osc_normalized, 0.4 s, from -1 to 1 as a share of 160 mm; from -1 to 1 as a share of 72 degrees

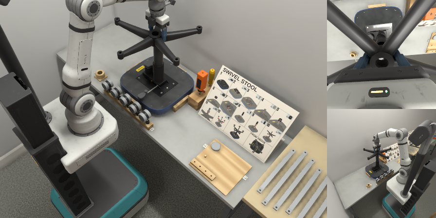R 547 33 1066, 0 0 -100, 1 -100 0, 75. Base. Camera -239 -814 1965, 43 44 -79, 72 -70 0

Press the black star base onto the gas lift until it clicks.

[0.082, -0.002, -0.049, -0.005, 0.003, 0.007, -0.18, 0.000, 0.000, 0.000]
